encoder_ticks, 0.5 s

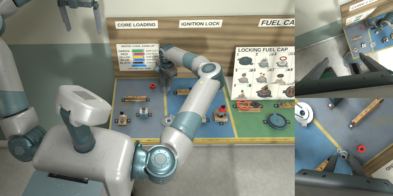R joints 99 24 -113 74 -76 74 86, 721 -171 40, 0 0 -100, 63 78 0, 46. L joints 149 22 -124 76 142 -100 42, 560 174 500, 0 0 -100, 0 -100 0, 128. Torso joints 664. Base. Camera -317 -287 1133, 64 14 -75, 19 -98 -2
3173,2322,762,2894,1178,2885,3024,46,3743,2300,637,2912,3661,912,2521,128,664,0,0,2048

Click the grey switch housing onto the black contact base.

3168,2322,760,2894,1174,2881,3024,46,3743,2300,637,2912,3661,911,2520,128,664,0,0,2048
